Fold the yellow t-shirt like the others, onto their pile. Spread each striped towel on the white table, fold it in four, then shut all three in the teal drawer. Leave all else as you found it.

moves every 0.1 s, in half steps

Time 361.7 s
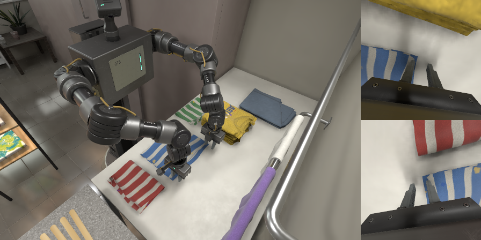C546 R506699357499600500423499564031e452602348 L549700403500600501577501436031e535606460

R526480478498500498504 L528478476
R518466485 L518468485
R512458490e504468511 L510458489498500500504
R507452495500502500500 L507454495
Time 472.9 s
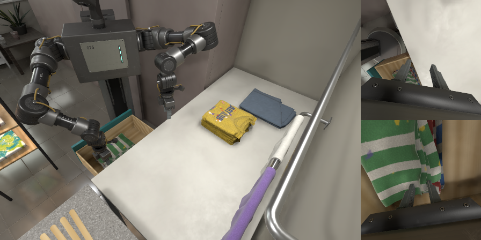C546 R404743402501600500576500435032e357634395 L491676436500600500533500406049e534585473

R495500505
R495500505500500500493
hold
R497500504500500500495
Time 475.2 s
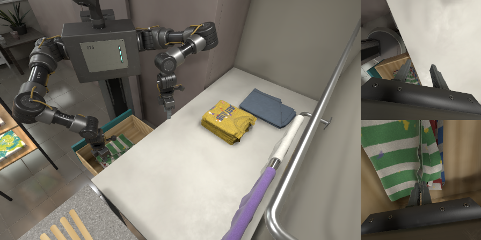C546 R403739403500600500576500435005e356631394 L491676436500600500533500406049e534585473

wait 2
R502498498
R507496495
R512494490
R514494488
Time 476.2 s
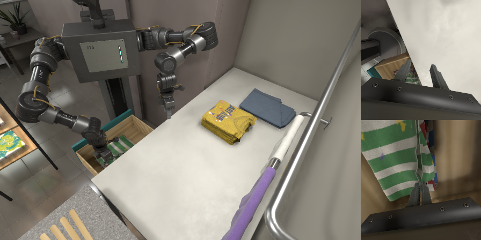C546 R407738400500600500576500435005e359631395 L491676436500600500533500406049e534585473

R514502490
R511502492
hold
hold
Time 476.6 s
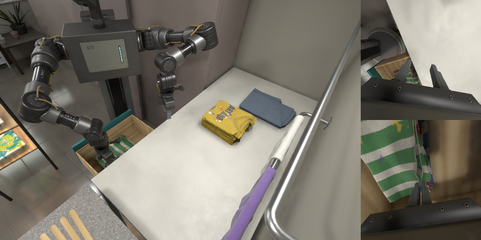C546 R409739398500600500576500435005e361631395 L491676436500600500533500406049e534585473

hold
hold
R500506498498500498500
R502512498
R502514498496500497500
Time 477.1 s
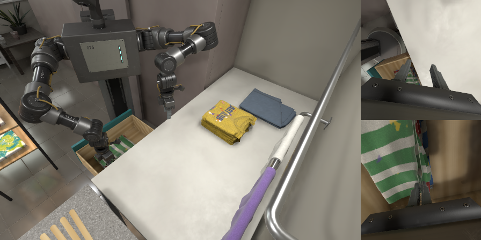C546 R409740398501600499576499435005e361632395 L491676436500600500533500406049e534585473

R502512498497500495510
R505508497497500495509
R507506493497500495523
R509502491497500495500
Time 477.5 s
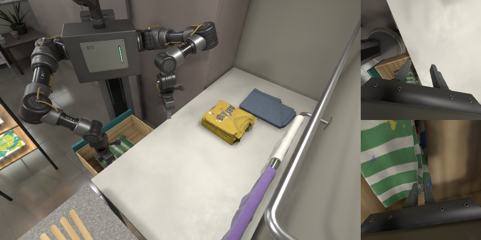C546 R411742397504600497576495435022e360633395 L491676436500600500533500406049e534585473

R512500490497500495515
R511500492497500495500
R509500493495500495500
R509500493495500495500
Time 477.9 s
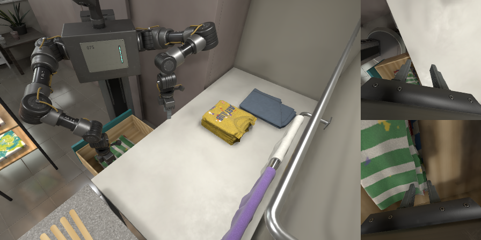C546 R412742395507600494576491435030e360634395 L491676436500600500533500406049e534585473

R510500489495500493500
R514502488493500493500
R514500488493500493500
R511496492
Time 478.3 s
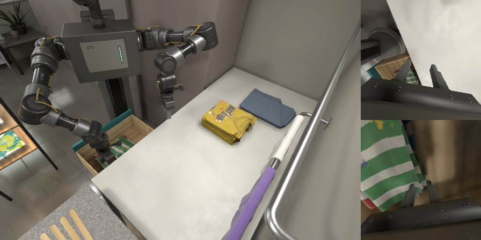C546 R415742393511599490575485436030e359634395 L491676436500600500533500406049e534585473

R507490495
R502482498
R497470504502500502503
R491456507503500505500
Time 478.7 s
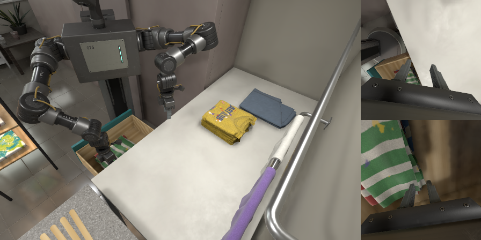C546 R415738393511599491575486436031e359632395 L491676436500600500533500406049e534585473

R486444510505500507505
R480440515507500507500
R474440522507500507500
R470442526507500507500
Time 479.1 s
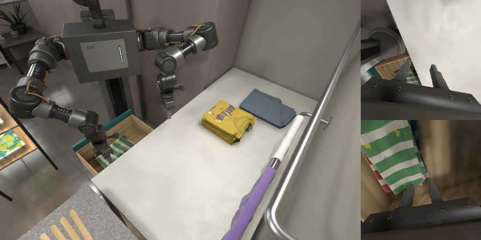C546 R411726396506600494576491435035e357623393 L491676436500600500533500406049e534585473

R469446530507500507503
R473448532505500507500
R475450535505500505500
R480450539503500505500e492454499
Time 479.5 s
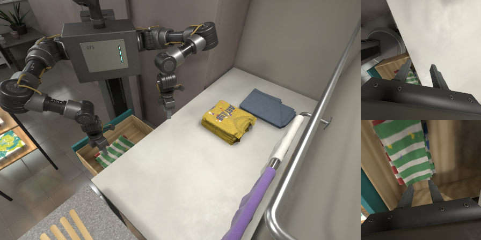C546 R406716402503600498576496435038e354615392 L491676436500600500533500406049e534585473

R481454544505500505500
R486460540503500505500
R489472531503500505503
R493486517 L500500500
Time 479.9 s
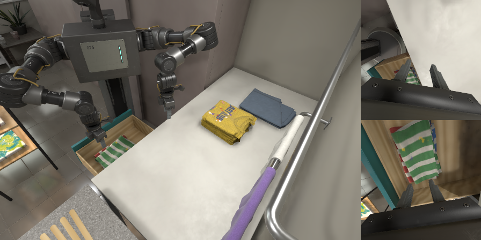C546 R403709409500600500576500435041e353609393 L491676436500600500533500406049e534585473

hold
hold
R500500500
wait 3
R497494506500506500500
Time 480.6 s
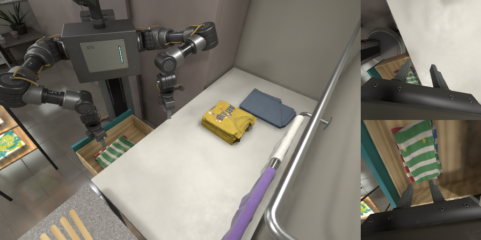C546 R403709410500600500576500435041e354608393 L491676436500600500533500406049e534585473

R494490511500514502497
R491482521501524504500
R490480527501532504500
R489478531501536504500
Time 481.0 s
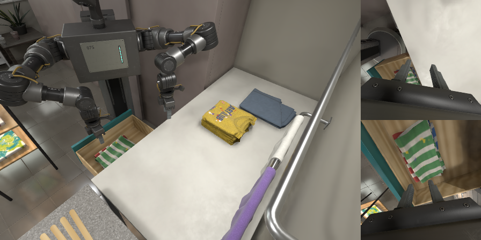C546 R401705414498600501564502423038e354607393 L491676436500600500533500406049e534585473

R487478530503536505496
R487480530503534505500
R487482530503534507500
R489486531501536506500
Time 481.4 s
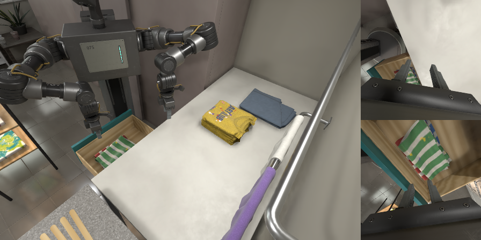C546 R399702420495600503544505410034e354605393 L491676436500600500533500406049e534585473

R489488531503536507497
R489490533503536505500
R489492533501534504500
R489496531501534504500
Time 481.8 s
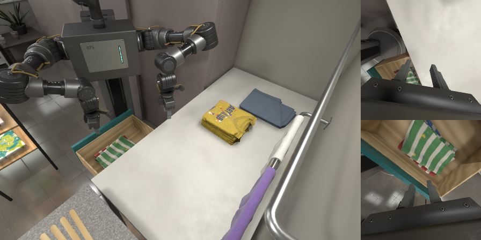C546 R397700426493600506521507402031e355604393 L491676436500600500533500406049e534585473

R489500531501534506496
R489502533501536506500
R491502533499536506500e518498503
R491502533497536506500
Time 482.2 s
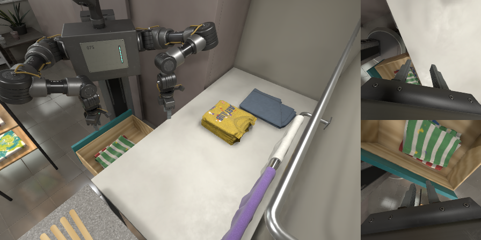C546 R395700432491599508496507400027e357605394 L491676436500600500533500406049e534585473

R489502533497534506497
R489502535499534506500
R491504533499534506500
R491506533499536506500
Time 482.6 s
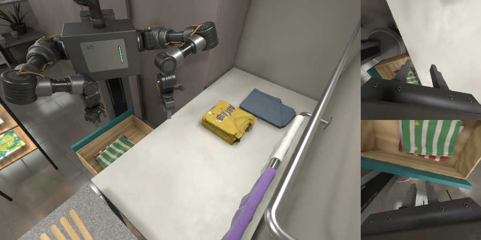C546 R393701438489599509473505404024e361606394 L491676436500600500533500406049e534585473

R491508533499536506497
R491508531499536506500
R493510531499534506500
R496518530497534506500
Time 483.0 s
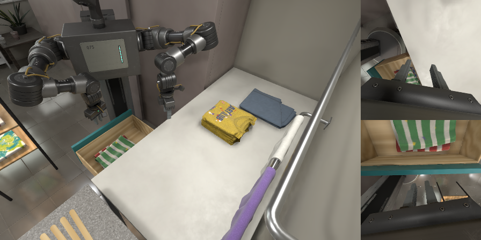C546 R391703444487599511450503413021e364608395 L491676436500600500533500406049e534585473

R496532528497532504500
R499550522497528504500
R500564514498522502500
R503560505496514499500
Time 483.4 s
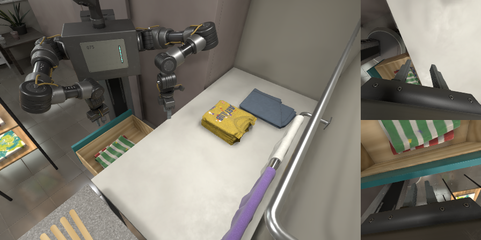C546 R391713448487599511436500423021e368618396 L491676436500600500533500406049e534585473

R505544497
R505524497
hold
hold
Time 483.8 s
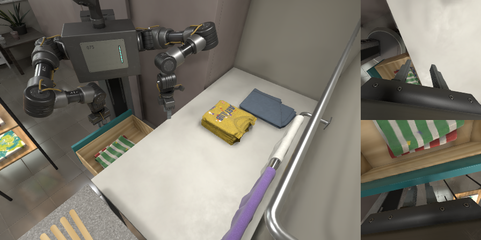C546 R392717448488599510435500424021e368624396 L491676436500600500533500406049e534585473

hold
R503500496498500498500e502494500
R507500491497500495500e502490500
R512500490497500495500e502492500
R514498488497500495500
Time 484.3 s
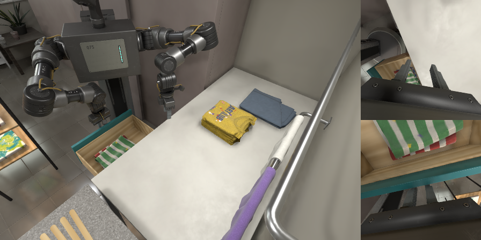C546 R393717447490599509435500424021e368623396 L491676436500600500533500406049e534585473

R516500486
R523500479497500495500
R535500469495500495500
R547500458493500493500
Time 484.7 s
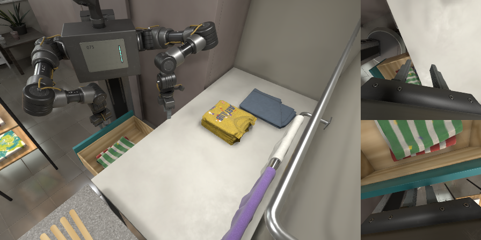C546 R397717443493599507435500424021e369622396 L491676436500600500533500406049e534585473

R553500453491500491500
R554500451491500491500
R554500451491500491500
R553498453493502491500
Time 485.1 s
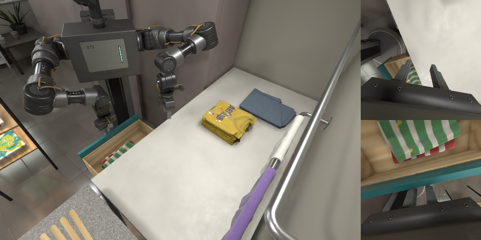C546 R407717435498600501435500424021e370621396 L491676436500600500533500406049e534585473

R553498453493502491500
R553498453491500491500
R553498453491500491500
R553500453491500491500
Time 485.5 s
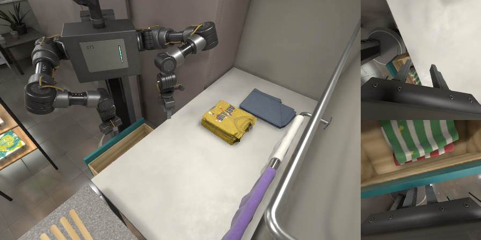C546 R417717426504600496435500424021e371620397 L491676436500600500533500406049e534585473

R553500453493500491500
R552498453493500491500
R552498453493500491500e514490504
R553498453491500491500e519494507
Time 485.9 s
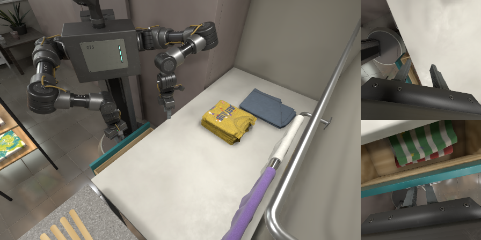C546 R427717417509599492435500424021e373620397 L491676436500600500533500406049e534585473

R553498453491500491500
R551498455493502491500
R542498462495502493500
R533498471495500495500
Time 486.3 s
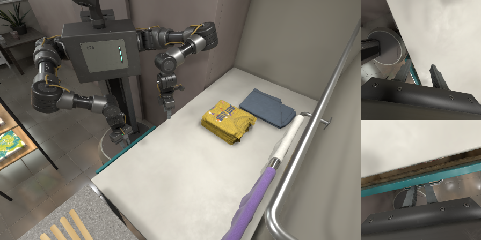C546 R437717409514598488435500424021e377620399 L491676436500600500533500406049e534585473

R523498479
R518498485
R514500488
R512500490
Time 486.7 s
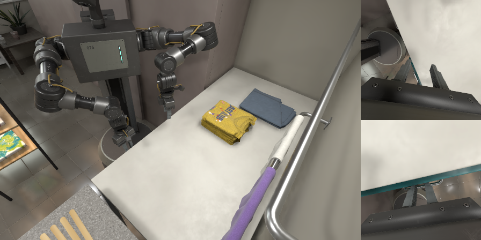C546 R441717405515598487435500424021e379620400 L491676436500600500533500406049e534585473

R507500493
hold
hold
hold
R502500498
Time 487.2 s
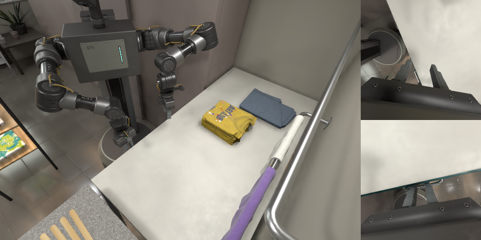C546 R442717405516598487435500424021e379620400 L491676436500600500533500406049e534585473

R505500495
R507500493
R507500493
R507500493
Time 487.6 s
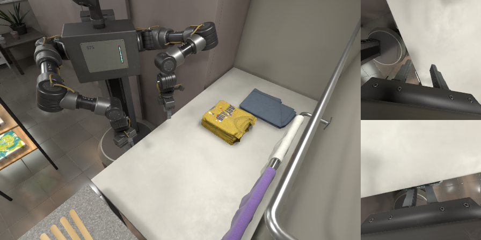C546 R443717404516598487435500424021e380620400 L491676436500600500533500406049e534585473

R507500495
hold
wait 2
R502500498
R503500496
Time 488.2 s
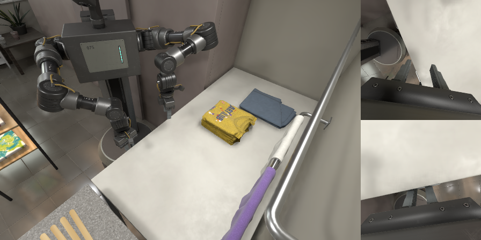C546 R444717403516598487435500424021e380620400 L491676436500600500533500406049e534585473

R505500497
R505500497
hold
hold
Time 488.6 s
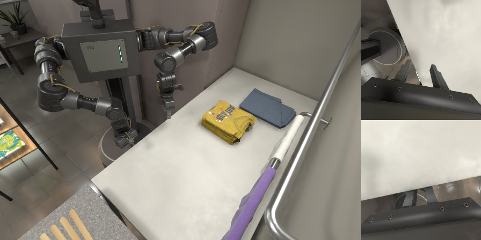C546 R444717403515598487435500424021e381620401 L491676436501600500533500406049e534585473

hold
R493496507500502500503 L502502500500500502505
R479492519502502500513 L500502500500500502513
R461486533504504503500 L500500500500500500500
R450480537505510505509 L498498500500500500519
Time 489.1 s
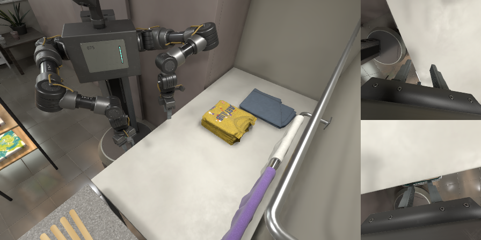C546 R441716406514598488434500425034e378619399 L492676436500600500533500406049e535586473

R449474533507520505500 L498496502
R454472525508528503510 L498496502500500500525
R457472516508534503500 L497496504
R458470510510534503509 L495494503500500500520
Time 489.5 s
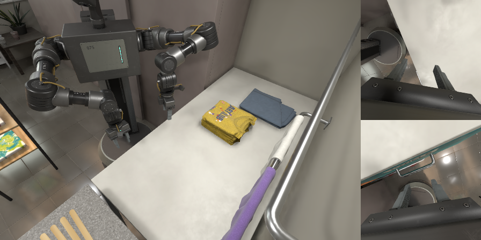C546 R431710411510599490423502437053e373616397 L491676436500600500533500406074e535585473

R459470506510534503500e473476492 L493494503
R461468504510534503510 L493492503500500500506
R463468505508534503500 L495494505
R463470505508534503508e473470494 L497496506500500500505
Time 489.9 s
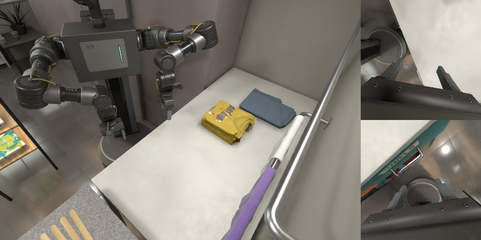C546 R424704412507600494410504457072e367612395 L490675437500600500533500406086e534584473

R465470501506534503500e476464496 L497496504
R465470501506536503509e480462499 L495494503500500500505
R466470499506536503500e476466498
R464470499504536503508 L495496503500500500506
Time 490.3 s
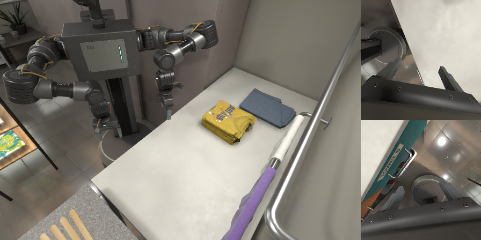C546 R417698412504600496402503479089e362605395 L489674438500600500533500406096e534584474

R466470497504534503500e476466500 L497496504
R466470497504534503509e475458502 L498496502500500500505
R468470495506534503500e473462502 L497496504
R469472493506534503504 L497496504500500500503
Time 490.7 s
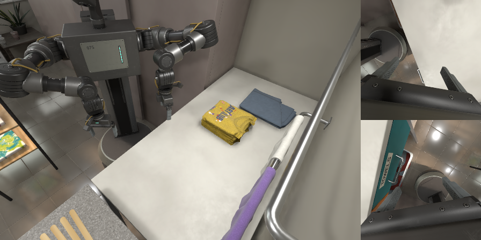C546 R410693411502600498400502503106e357598395 L489673438500600500533500406107e534583474

R475476492504528503500
R481482495502520502500 L498498502
R490490497502512502500
hold
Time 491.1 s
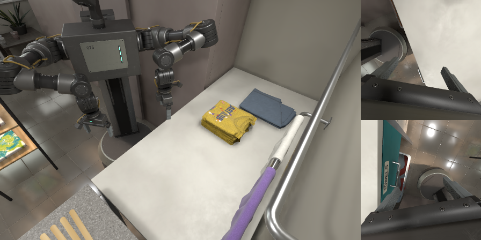C546 R406689410500600500402500518110e353595394 L488672439500600500533500406110e534583474

L500500500
hold
hold
hold
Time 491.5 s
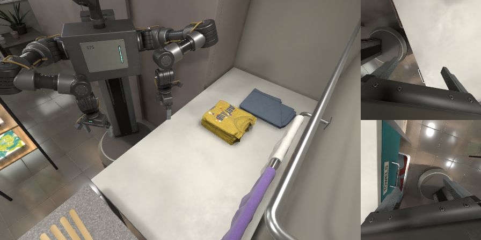C546 R406689410500600500402500519110e353595394 L488672439500600500533500406110e534583474

hold
hold
hold
hold
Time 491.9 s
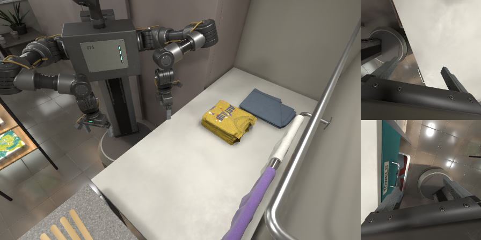C546 R406689410500600500402500519110e353595394 L488673439500600500533500406110e534583474

done
